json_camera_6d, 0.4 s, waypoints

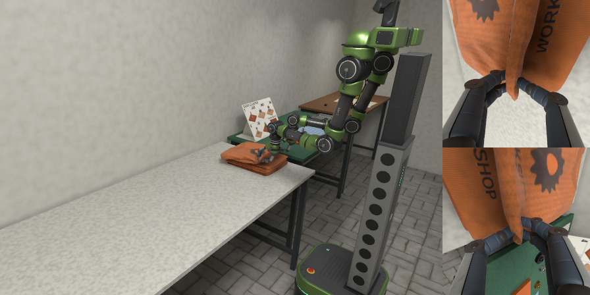R 390 9 2150, -50 61 62, -63 -74 23, 2, tips 0 -8 141, 12 13 146, -12 11 145. L 247 72 1973, -50 61 62, 62 75 -23, 3, tips 0 8 141, 12 -13 146, -12 -12 145. Base. Camera 1670, 3 -93 -36
{"right": {"position": [0.390, 0.009, 2.150], "rotation": [-0.600, 0.274, -0.752, -0.628, -0.744, 0.230], "gripper": 0.002, "thumb": [0.000, -0.008, 0.141], "index": [0.012, 0.013, 0.146], "middle": [-0.012, 0.011, 0.145]}, "left": {"position": [0.247, 0.072, 1.973], "rotation": [0.601, -0.270, 0.753, 0.624, 0.746, -0.231], "gripper": 0.003, "thumb": [0.000, 0.008, 0.141], "index": [0.012, -0.013, 0.146], "middle": [-0.012, -0.012, 0.145]}, "base": [0.000, 0.000, 0.000]}

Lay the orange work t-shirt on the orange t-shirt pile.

{"right": {"position": [0.411, 0.029, 2.141], "rotation": [-0.599, 0.277, -0.751, -0.641, -0.727, 0.244], "gripper": 0.000, "thumb": [0.000, 0.014, 0.128], "index": [0.012, -0.010, 0.134], "middle": [-0.012, -0.011, 0.134]}, "left": {"position": [0.268, 0.093, 1.963], "rotation": [0.601, -0.275, 0.750, 0.636, 0.734, -0.240], "gripper": 0.000, "thumb": [0.000, -0.015, 0.127], "index": [0.012, 0.011, 0.134], "middle": [-0.012, 0.011, 0.134]}, "base": [0.000, 0.000, 0.000]}
